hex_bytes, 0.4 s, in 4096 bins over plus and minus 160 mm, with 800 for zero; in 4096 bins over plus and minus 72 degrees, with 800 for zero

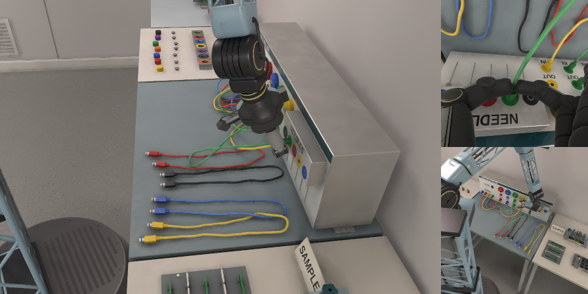R 150 567 742, 38 90 20, -26 -11 96, 2, tips 0 -15 157, 30 111 168, 0 11 159, -30 113 166. Camera 1566, 2 62 79, 100 -3 0

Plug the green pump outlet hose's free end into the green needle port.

8447FC7E47FF8007FFFFF8008008008007A783A800800800800781849
